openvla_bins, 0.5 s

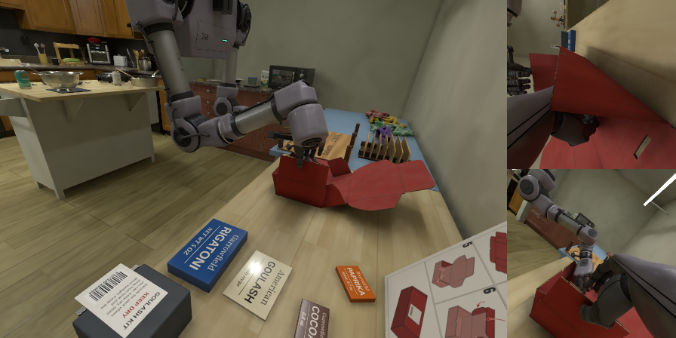R 145 -30 690, 5 69 72, 33 -70 64, 34, tips 15 25 124, 23 72 125, 5 75 125, -13 73 121, -34 73 110. L 237 28 900, 57 82 1, 48 -35 80, 0, tips 13 -49 121, 21 -53 125, 5 -55 125, -11 -46 120, -29 -50 108. Base. Camera 1241, 7 -90 -44

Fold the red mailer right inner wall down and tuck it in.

114 147 151 130 110 138 78 128 123 130 128 129 129 128 128 128 128 124 128 129 124 128 128 128 128 128 128 128 1 125 149 138 129 115 135 128 122 132 128 126 129 128 126 129 128 128 128
